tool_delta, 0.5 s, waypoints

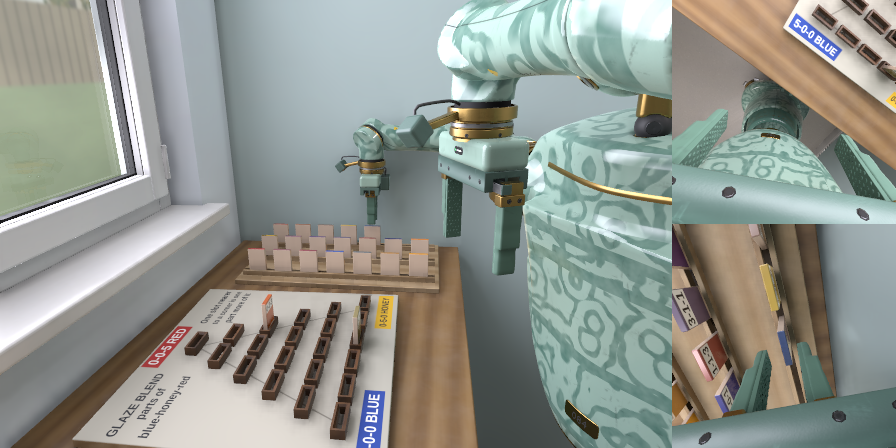R 80 367 1185, -1 100 0, 19 0 98, 28. L 149 191 503, 0 100 0, -20 0 98, 110. Base. Camera 466, -1 31 95, 100 4 0

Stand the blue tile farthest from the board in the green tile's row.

R500502547500500500500 B500500500
